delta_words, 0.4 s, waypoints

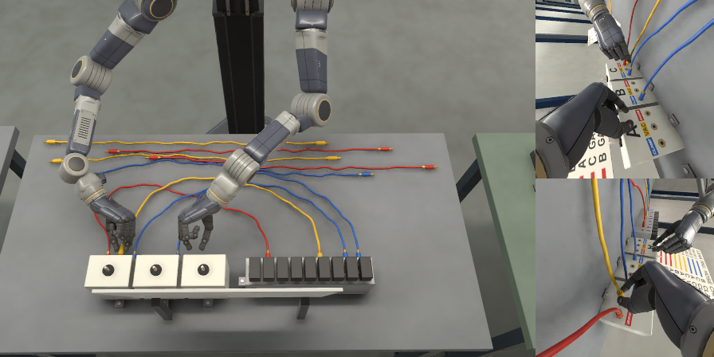R -387 1151 414, -1 57 -82, 100 -4 -4, 0, tips 14 37 125, 16 60 126, 7 44 67, -10 41 60, -22 40 54. L -179 1089 395, -2 68 -73, 100 4 0, 7, tips 15 -31 124, 15 -63 126, 6 -44 74, -9 -40 66, -21 -39 59. Base. Camera 1202, 0 88 47, 100 0 0

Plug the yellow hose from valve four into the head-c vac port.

R right 1 away 1t501507498i501493498m500500500r500500500l500500500 L right 0 open 1t500501500i499499500m500501499r500500500l500500500 B500500500
